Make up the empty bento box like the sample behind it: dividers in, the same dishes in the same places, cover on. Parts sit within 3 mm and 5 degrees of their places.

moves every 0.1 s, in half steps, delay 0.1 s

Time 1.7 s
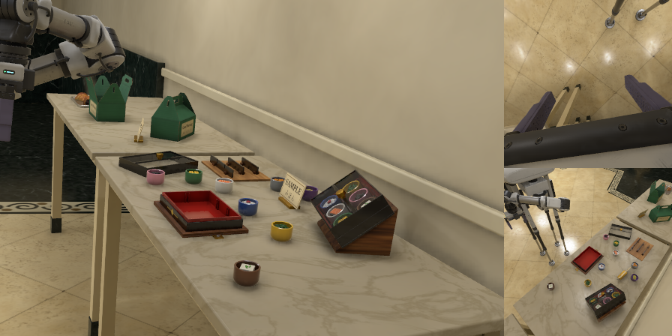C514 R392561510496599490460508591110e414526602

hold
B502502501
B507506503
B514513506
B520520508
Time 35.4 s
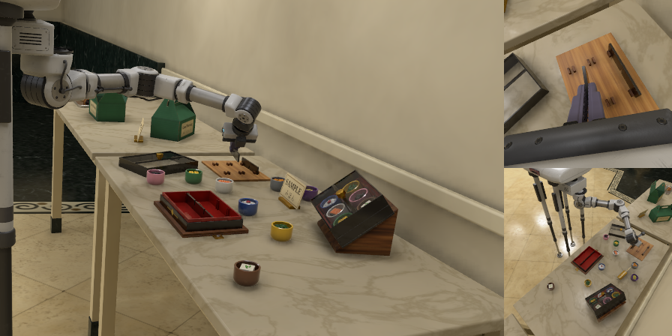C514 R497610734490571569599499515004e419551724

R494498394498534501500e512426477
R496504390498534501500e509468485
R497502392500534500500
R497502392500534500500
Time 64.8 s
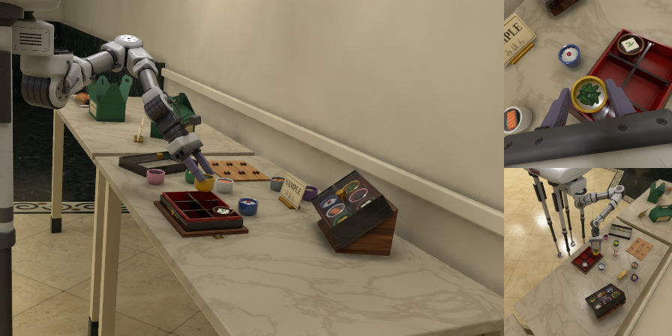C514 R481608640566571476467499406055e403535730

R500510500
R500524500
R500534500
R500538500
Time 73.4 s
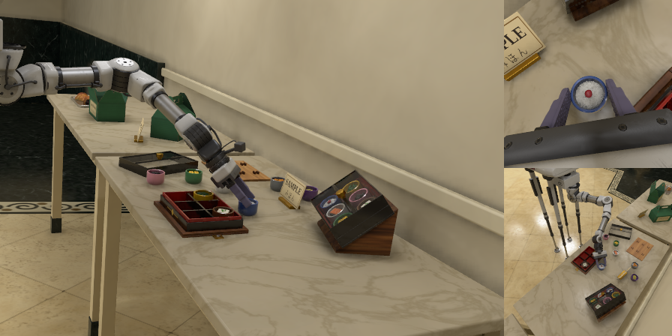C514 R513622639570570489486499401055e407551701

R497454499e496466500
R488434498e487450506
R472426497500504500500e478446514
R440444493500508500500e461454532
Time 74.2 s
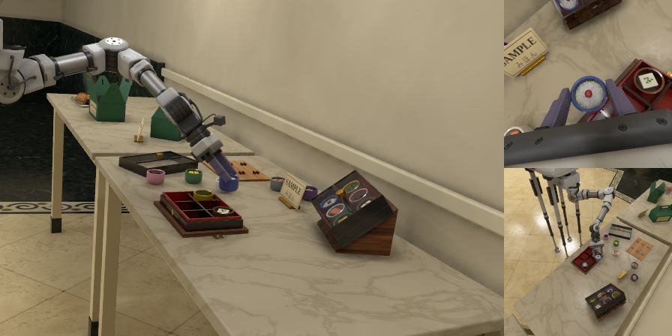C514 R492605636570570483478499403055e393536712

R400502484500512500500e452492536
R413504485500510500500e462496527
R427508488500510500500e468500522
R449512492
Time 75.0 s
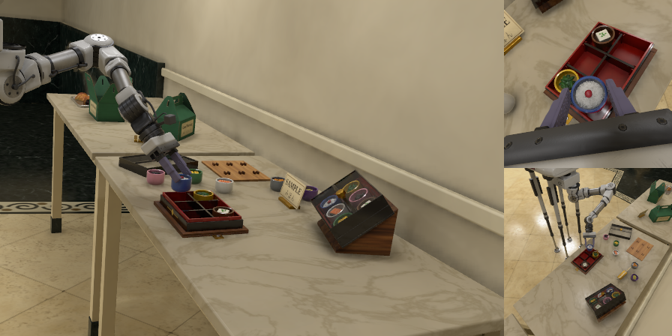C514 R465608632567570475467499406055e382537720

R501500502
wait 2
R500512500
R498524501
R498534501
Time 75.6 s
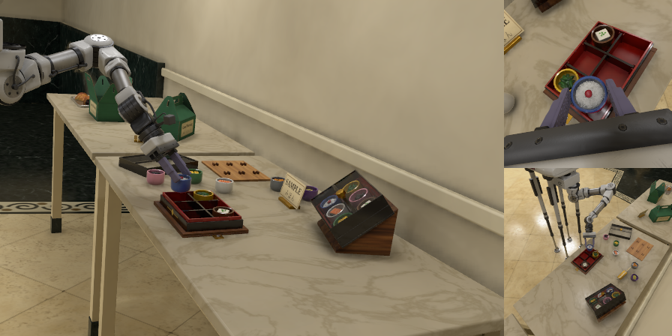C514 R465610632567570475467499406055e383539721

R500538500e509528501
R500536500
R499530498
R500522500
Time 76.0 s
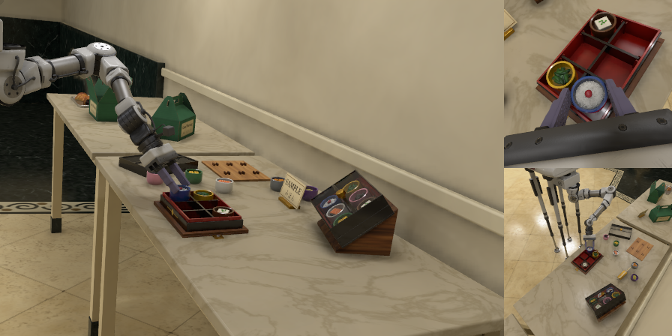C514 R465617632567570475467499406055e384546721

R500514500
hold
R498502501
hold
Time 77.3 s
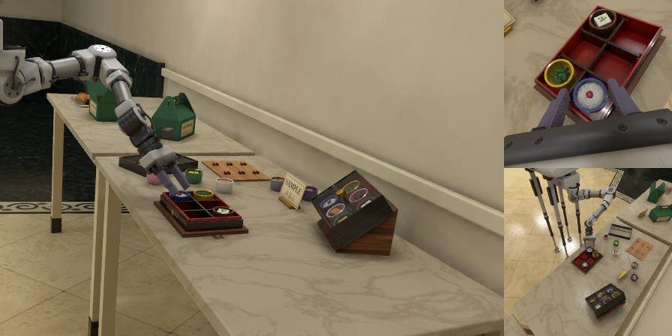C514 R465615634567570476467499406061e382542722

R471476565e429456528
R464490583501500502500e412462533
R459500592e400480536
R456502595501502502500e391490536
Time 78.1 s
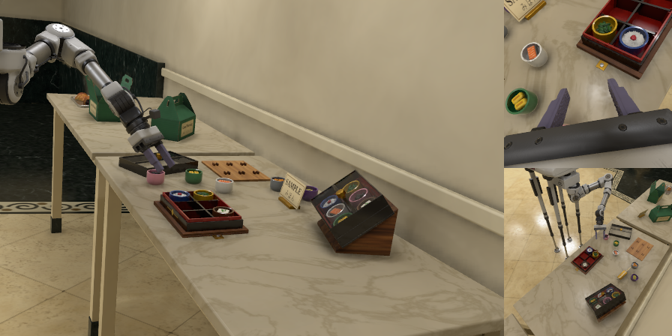C514 R448612671566571476466499406061e341533733

R467504580e424498500
R469508565501500502500e440502497
R477514549e460500498
R486518532e480502500
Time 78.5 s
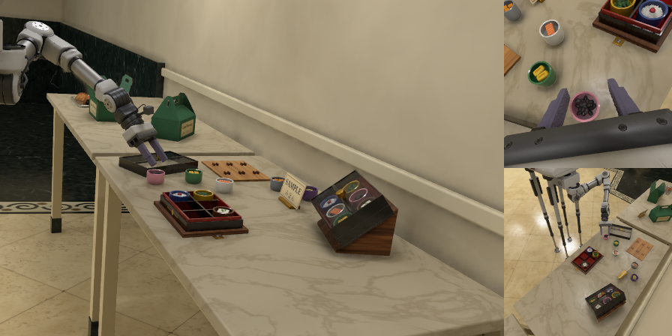C514 R441613686565572476467499406061e328533733

R493516518e494502501
Re498502501
hold
hold
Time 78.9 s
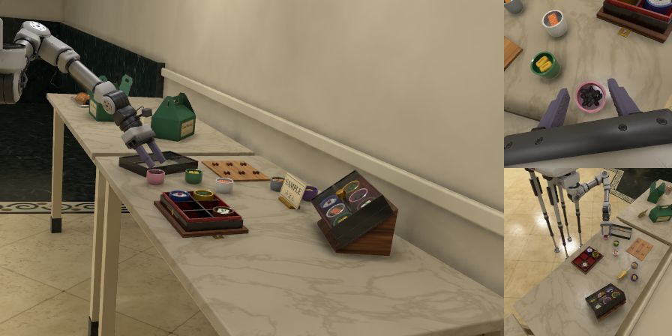C514 R441615688565572476466499406061e326534733

R500508500501502502511
R500518500
R501526502
R500526500
R500522500
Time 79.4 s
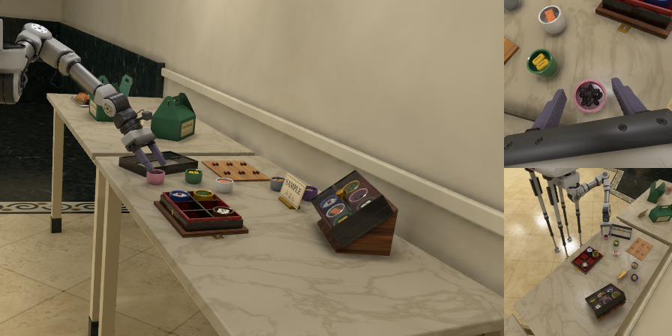C514 R441619688564573476466499406072e327538734

R502516499
hold
hold
hold
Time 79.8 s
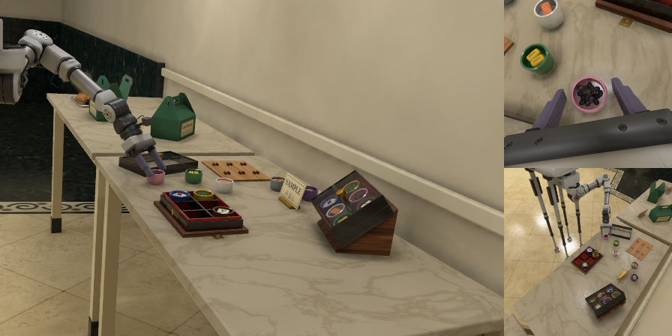C514 R441622688564573476466500406072e328540735

R500500500500500500460
R500500500500500500460
R500500500500500500460
hold
R500500500500500500460
R500500500500500500460
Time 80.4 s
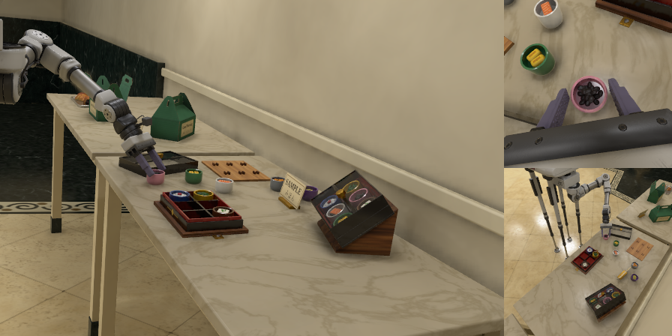C514 R441622688564573476466500406055e328540735

R500500500500500500490
R500500500500500500490
R500488500500500500490
R500468500
R502446495e494456487
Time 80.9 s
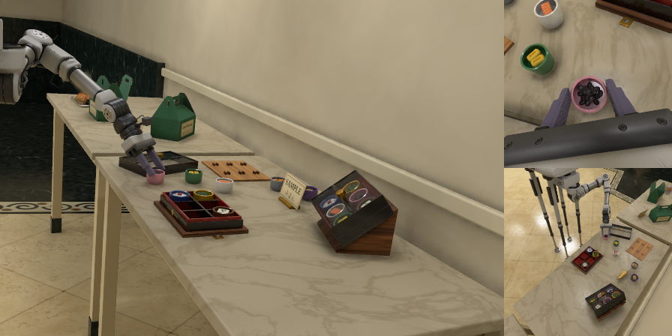C514 R441620688564573476466499406055e327537734

R508430488e491468489
R524436470e514484496
R545456443e555496502
R561478424e589508503
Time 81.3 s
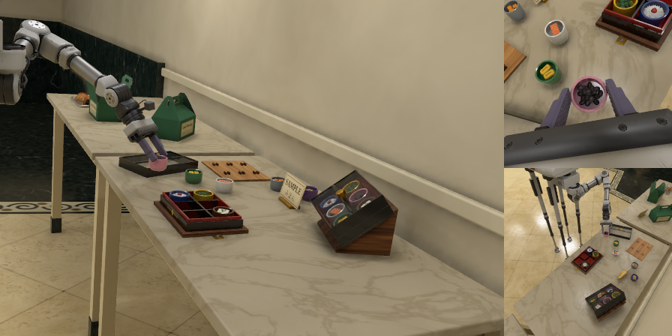C514 R444607683564573476466499406055e332532733

R564492416
R564496416
R564498416
R566500415e609526481
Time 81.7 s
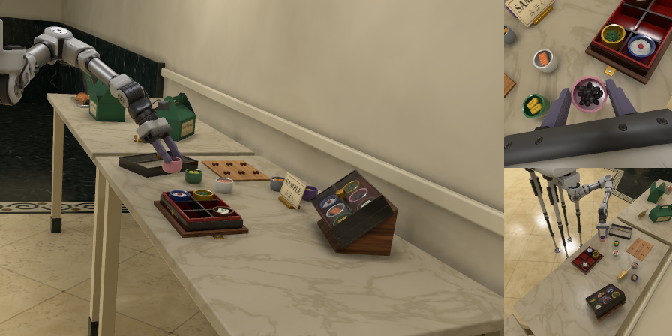C514 R458605665564573476466499406055e355538732

R565500413500498500500e611520470
R563498414e604518464
R564498416e599518457
R563498419499500498500e592514452
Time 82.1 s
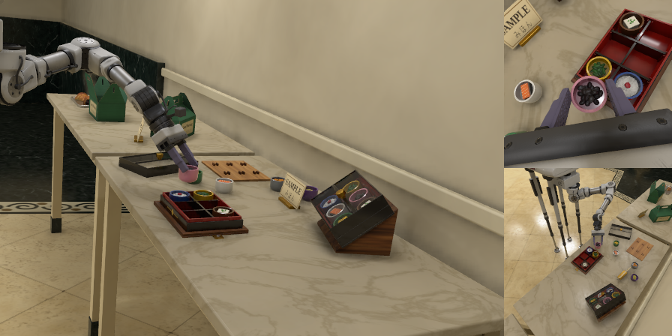C514 R472605646564573477466499406055e378542724

R559500420e584512448
R554502429
R546504439
R533508455
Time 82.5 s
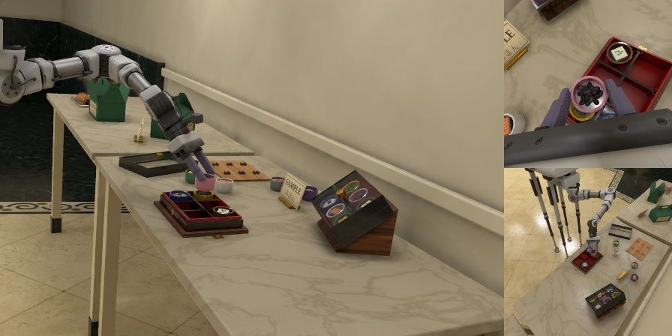C514 R485606630564573476466499406055e394545713

R524510470
R514510483
hold
hold
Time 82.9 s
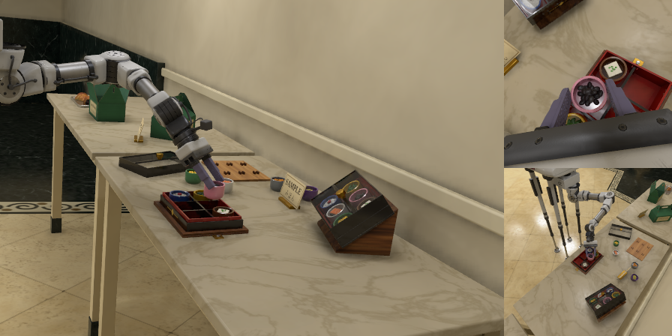C514 R489608624565573476466499406055e399547710

hold
hold
R500510500
R497522499
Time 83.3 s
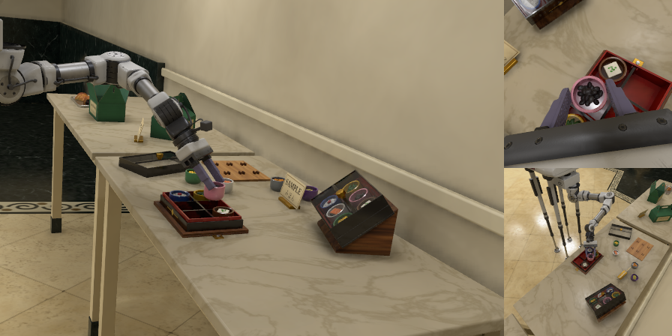C514 R489608624565573476466499406055e399548710

R497534499
R500536500e507520495
R500534500e504518498
R500530500e504520498
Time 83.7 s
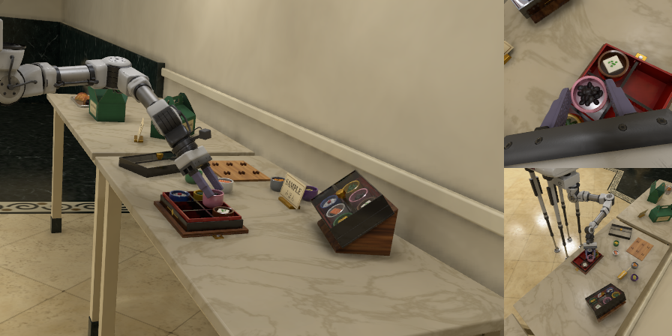C514 R489616624565573476467499406055e400552710

R500522500e505514496
R499514498
hold
R498502501
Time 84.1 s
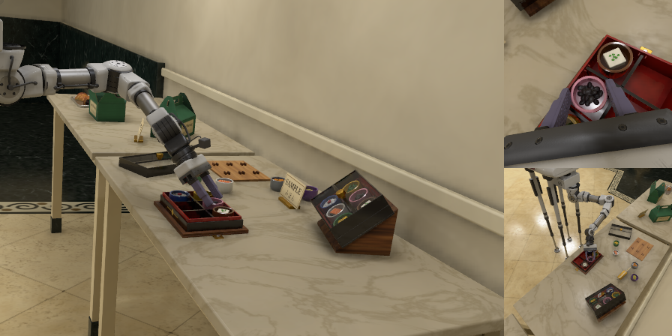C514 R489620624565573476466499406055e400554709

hold
hold
R500502500500498500510
R500502500500498500506
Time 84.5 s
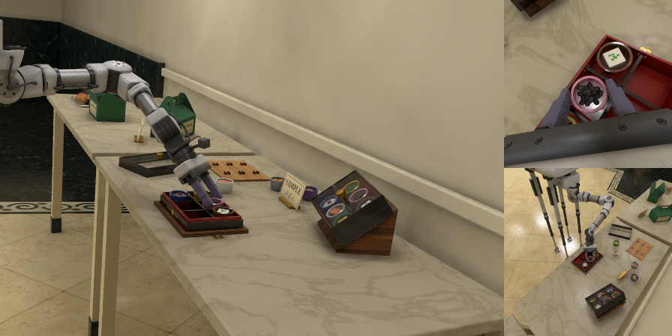C514 R489620624565572476466499406055e400555709

hold
hold
hold
hold
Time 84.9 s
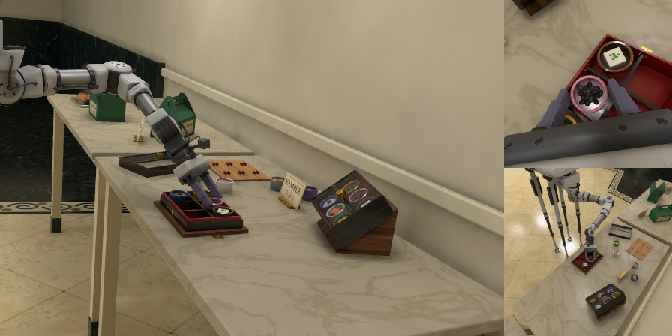C514 R489620624565572477467499406061e400555709

R500488500
R501468502
R502460519500498500500
R505464546500496500500
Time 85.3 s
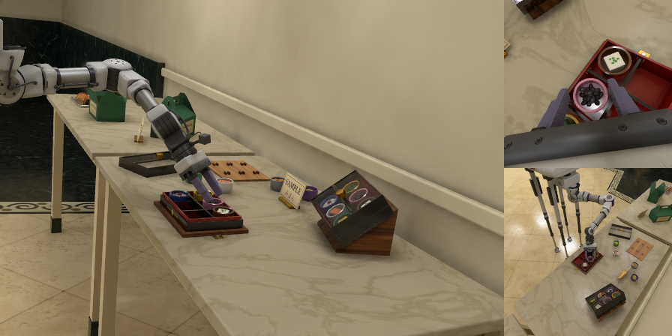C514 R489615625565572477468499405061e399552710

R507476573500492500500
R509490592499488498500e457486536
R509498603499486498500e453492538
R510500605499486498500e452494536
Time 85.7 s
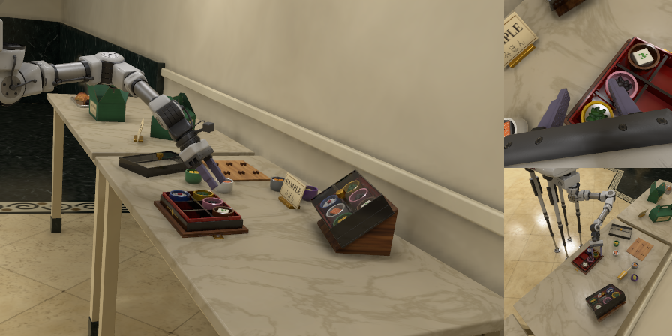C514 R491611644567572482475499403061e390548718

R511502606501488497500e456494530
R509500607501488497500
R507500603500486500500
R509502596500486500500
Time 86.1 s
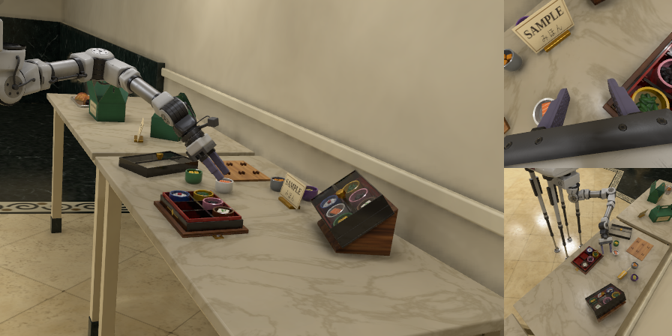C514 R493611667570571489485499401061e380548724

R509506587499490498500
R506510574499492498500
R504512555502492499500e484504509
R503516533e496502502
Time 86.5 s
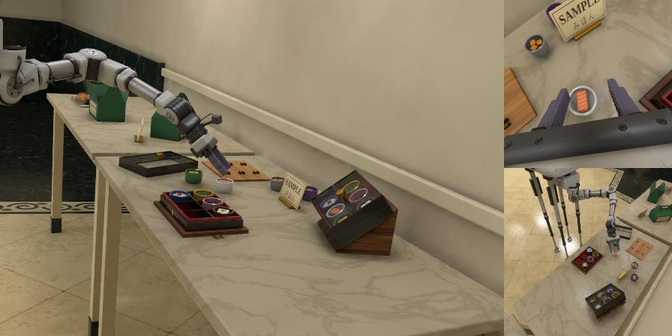C514 R494613683571570494492499400061e375549727

R503514518500498500500
R501508508
hold
hold
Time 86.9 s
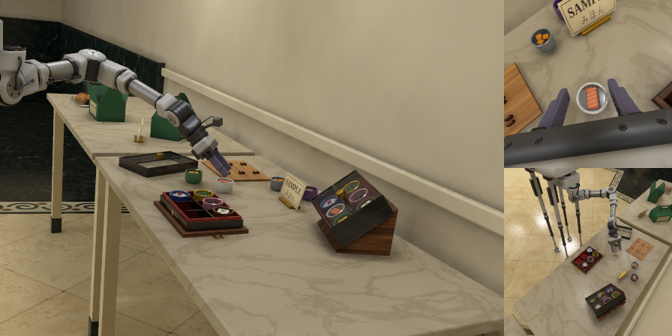C514 R495615685571570494493499400061e375550727

R499510498500500500511
R498518496
R498524496
R499526498
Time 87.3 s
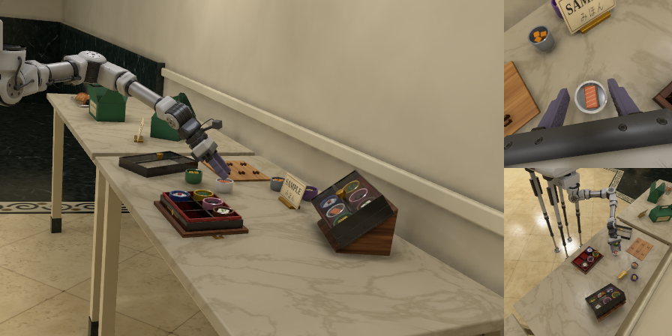C514 R495618685571570494493499400061e375552728

R500522500
R500516500
hold
hold
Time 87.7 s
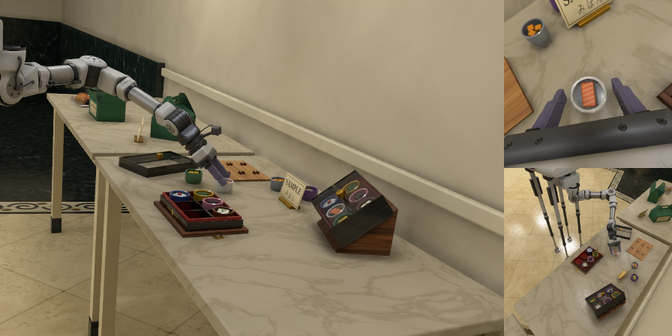C514 R495622685571570494492499400072e375555728

hold
R498500501500498500460
R500500500500498500460
R500500500500500500460
hold
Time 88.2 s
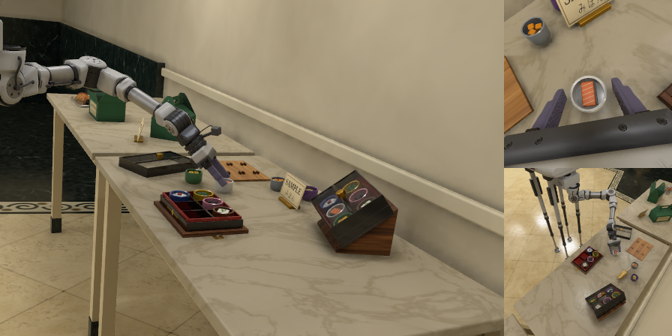C514 R495622685571570495493499400072e375555728

R500500500500500500460
R500500500500500500460
R500500500500500500490
R500500500500500500490
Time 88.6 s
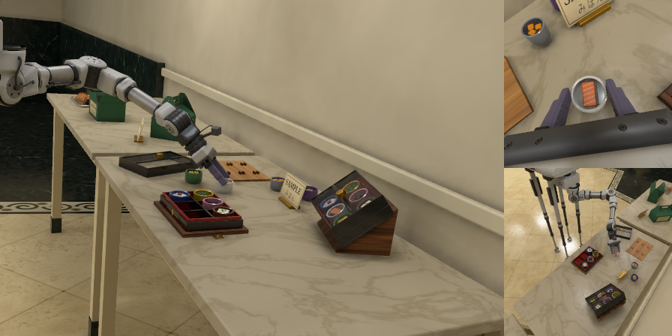C514 R495622685571570495493499400055e375555728

R500488500500500500490
R500468500
R498446494e497456497
R496430485500502500500e496444495
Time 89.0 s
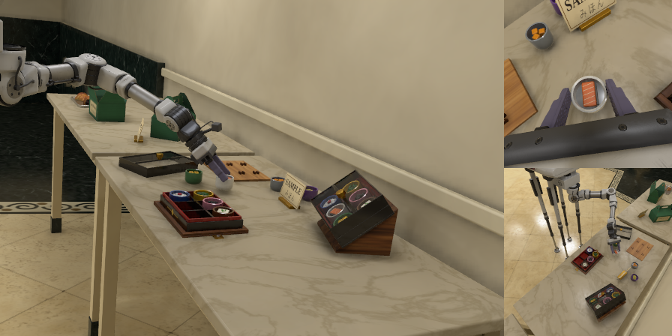C514 R494616684571570495493499400055e375550727

R487434460500506500500
R477456427500508500500
R472478403500510500500
R470492395500512500500
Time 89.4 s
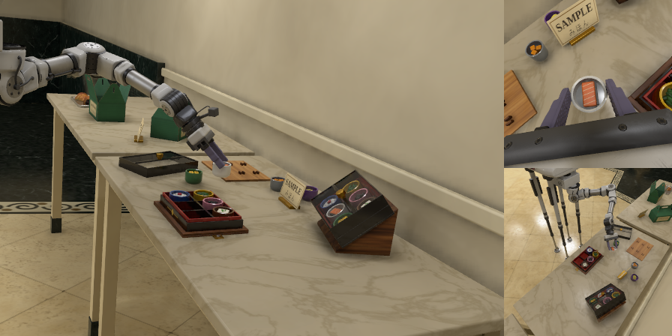C514 R490606670571570491488499401055e376544726

R468498394500512500500e527500486
R468500394500512500500e533500481
R468500394500512500500e535504481
R467500392500512500500e540506476
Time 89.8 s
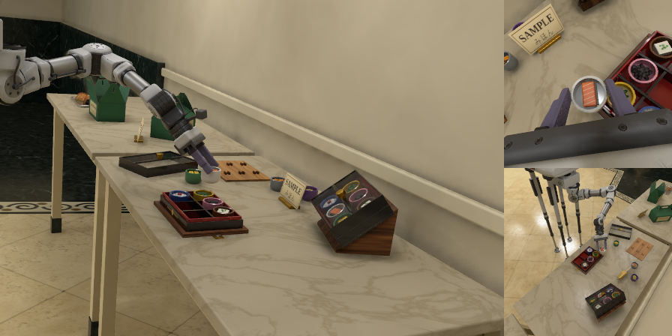C514 R483605647570570485479500402055e382544722

R468500396500512500500e543508473
R468500401500512500500e544508470
R470502410498512501500e542508467
R477504425498510501500e536508472
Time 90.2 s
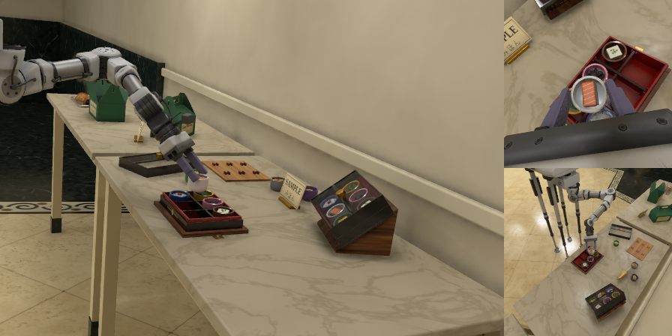C514 R476606626568570479470500404055e392546716

R482508443500508500500e529510477
R487512460e523510482
R492510477499502498500e511508491
R498504490e505504496
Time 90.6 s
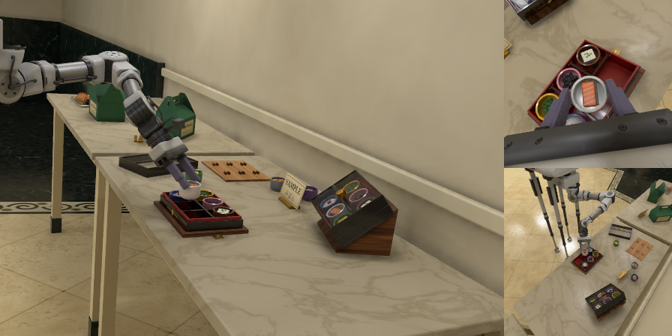C514 R473608616567570476467500406055e397548712

Re502504499
hold
hold
R498512501
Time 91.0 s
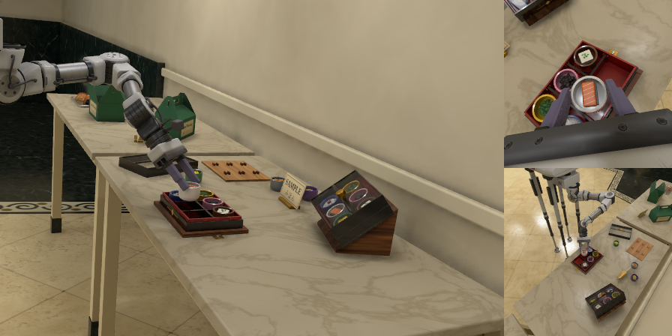C514 R473608616567570476467499406055e397548712

R498524501
R500534500
R500538500
R499536498e504520498
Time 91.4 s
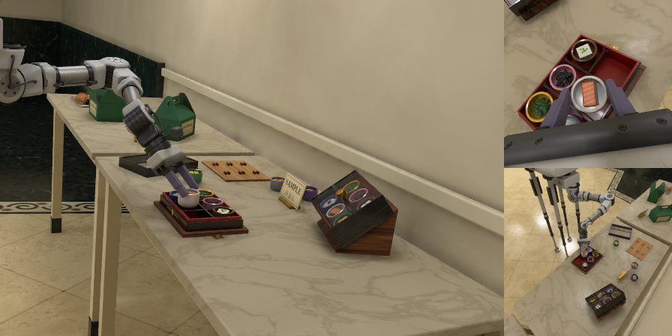C514 R473615616567570476467499406055e398554712

R500530500
R500522500
R500514500
hold
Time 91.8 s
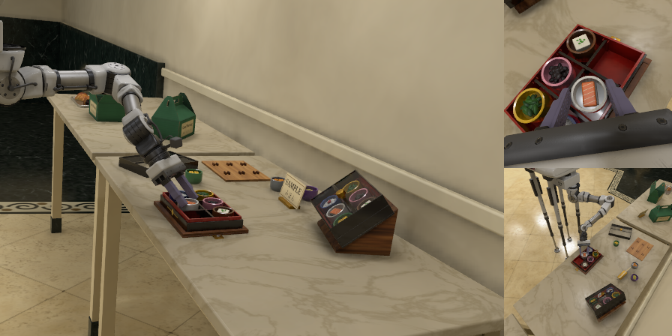C514 R473620616568570476467500406055e398557711

hold
R498504501501500502510
R498504501501500502506
hold
hold
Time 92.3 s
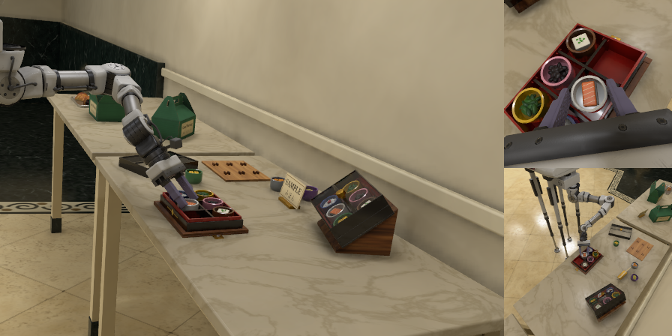C514 R473620616567570476467500406065e398557711

hold
hold
R500488500
R501468502
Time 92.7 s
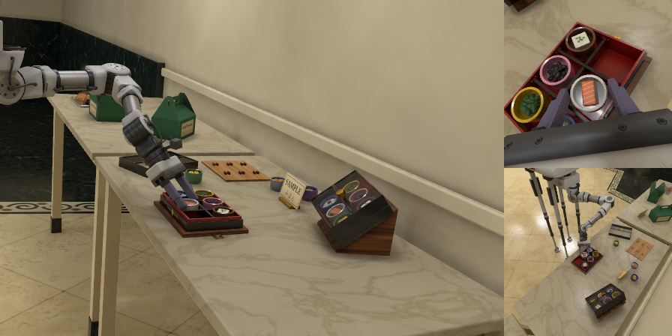C514 R472620616567570476467500406061e398556711

R499460518500498500500
R498464546500494500500e468468527
R499476572500488500500e455474537
R496490593500486500500e441482545
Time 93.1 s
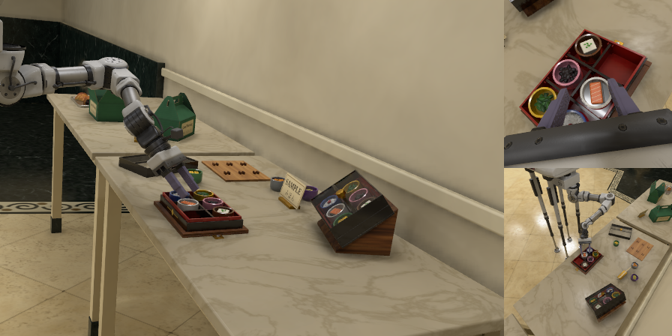C514 R472612623568570478470500405061e392550716

R495500605500486500500e430490550
R496502608500486500500e428492546
R496500606500484500500e432488538
R496500606500484500500e432486534
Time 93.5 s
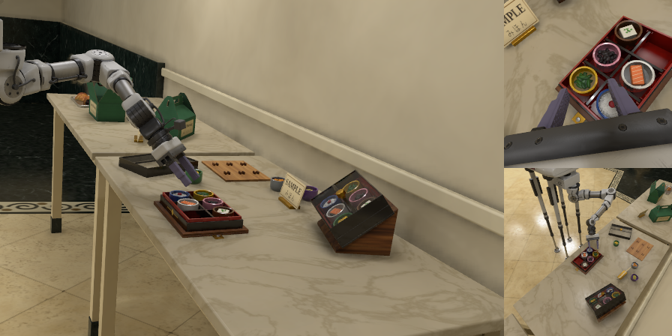C514 R472612645570570485480499402061e377548726

R496500608500484500500
R496500608500484500500
R496500606501484502500e438488522
R496500606501486502500e444482516
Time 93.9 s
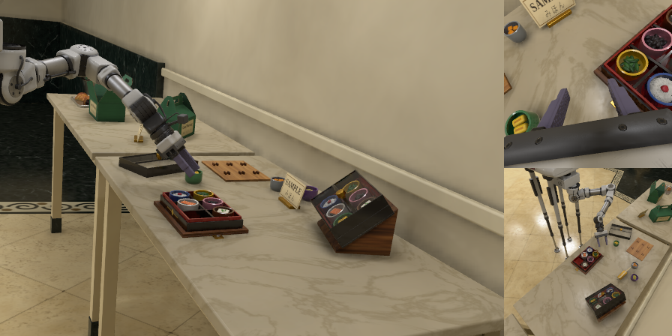C514 R471612669571570494492499400061e363546732

R495500605500486500500e448484511
R495504600500486500500e454488509
R497506589500486500500
R497506573500488500500
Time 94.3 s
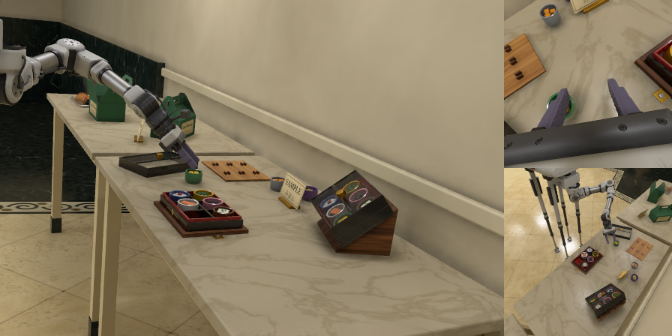C514 R470612691571570501503499400061e353544734

R498510555500492500500
R499516538
R500516520502498499500
hold
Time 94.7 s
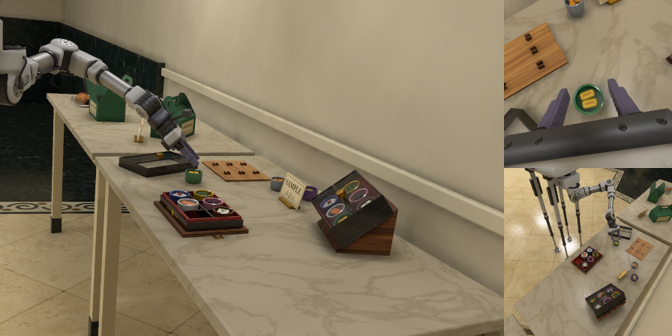C514 R470615702571570505507499400061e349546735

R499500503500498500500
hold
R500500500
R499506498500500500511
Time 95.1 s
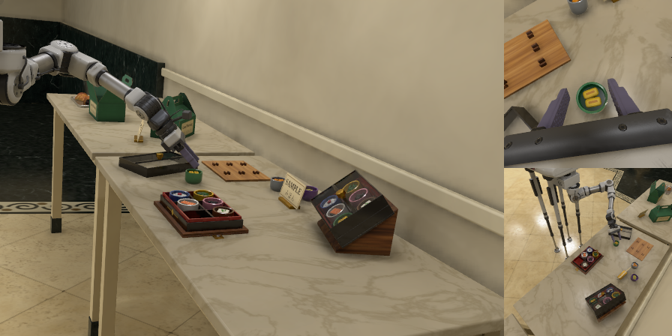C514 R470615702571570506509499400061e349546735

R499514498
R499522498e506504499
R500526500501502502500e507510501
R500524500e503518503
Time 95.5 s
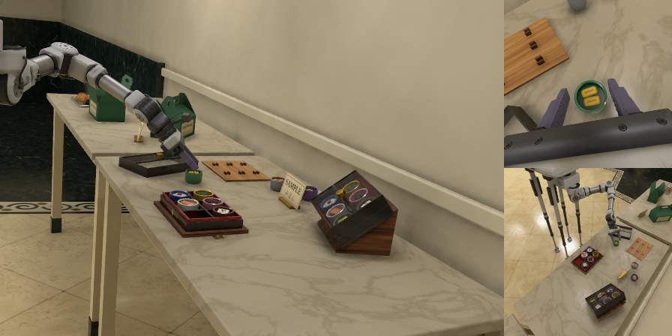C514 R469619702571570506508499400072e350548735

R499520498e501516502
R499512498
hold
hold
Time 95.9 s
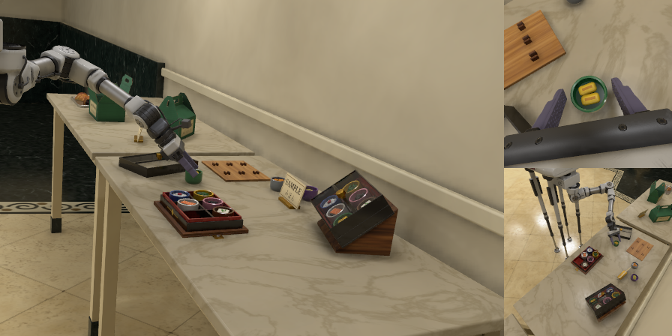C514 R469622702570571505508500400072e350550735

R500500500
hold
R500502500500500500460
R500500500500500500460
R500500500500498500460
hold
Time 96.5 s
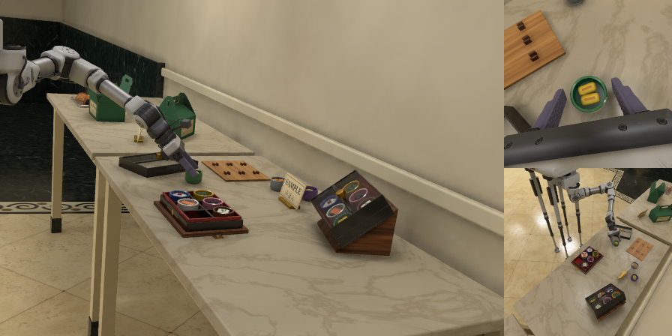C514 R469622702570571506508500400071e350551735

hold
R500500500500502500460
R500500500498502501490
R500500500498500501490
